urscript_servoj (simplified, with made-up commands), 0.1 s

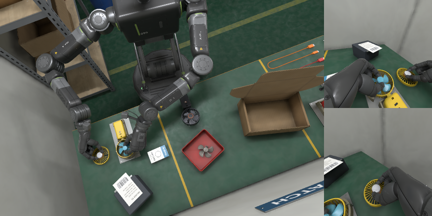R joints 74 68 -67 99 -140 49 -72, 646 -380 28, 50 43 -75, 65 -76 0, 12, tips 15 28 124, 15 65 125, 6 45 63, -11 43 56, -22 42 51. L joints 90 -5 -85 61 44 -38 94, 644 -240 42, 4 -69 -72, -100 2 -8, 7, tips 18 -31 124, 17 -62 125, 7 -45 62, -11 -43 56, -22 -42 51. Torso joints 152. Base. Camera 832 8 998, -34 -4 -94, 19 98 -11
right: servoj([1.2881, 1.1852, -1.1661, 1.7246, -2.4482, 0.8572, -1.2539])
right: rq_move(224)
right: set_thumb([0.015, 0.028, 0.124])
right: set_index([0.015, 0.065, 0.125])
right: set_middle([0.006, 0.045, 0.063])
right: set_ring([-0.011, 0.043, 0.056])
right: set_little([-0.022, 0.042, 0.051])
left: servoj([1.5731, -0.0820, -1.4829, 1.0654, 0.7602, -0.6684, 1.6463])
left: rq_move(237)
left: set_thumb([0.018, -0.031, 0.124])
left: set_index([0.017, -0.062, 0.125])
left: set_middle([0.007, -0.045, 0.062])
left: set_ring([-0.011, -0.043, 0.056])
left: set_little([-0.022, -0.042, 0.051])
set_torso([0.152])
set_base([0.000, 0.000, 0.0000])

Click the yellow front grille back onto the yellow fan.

right: servoj([1.2884, 1.1866, -1.1658, 1.7291, -2.4496, 0.8598, -1.2520])
right: rq_move(255)
right: set_thumb([0.016, 0.044, 0.119])
right: set_index([0.018, 0.050, 0.120])
left: servoj([1.5840, -0.0854, -1.4775, 1.0648, 0.7816, -0.6881, 1.6335])
left: rq_move(255)
left: set_thumb([0.019, -0.064, 0.110])
left: set_index([0.021, -0.029, 0.109])
set_base([0.000, 0.000, 0.0001])
